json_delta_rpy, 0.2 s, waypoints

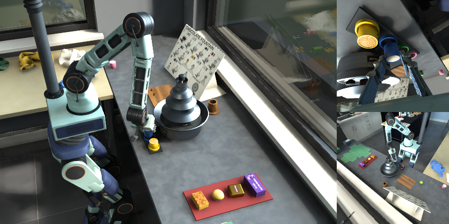R 298 -70 839, 32 53 -78, -86 52 1, 39. Base. Camera -76 -1336 1971, 28 74 -62, 94 -35 0

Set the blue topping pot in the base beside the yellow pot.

{"arm": {"position": {"x": 2.1, "y": -1.5, "z": -2.9}, "rotation": {"roll": -0.4, "pitch": 0.1, "yaw": -1.3}, "grip": 0.26}, "base": {"forward": 0.0, "left": 0.1, "turn_left": 0.0}}
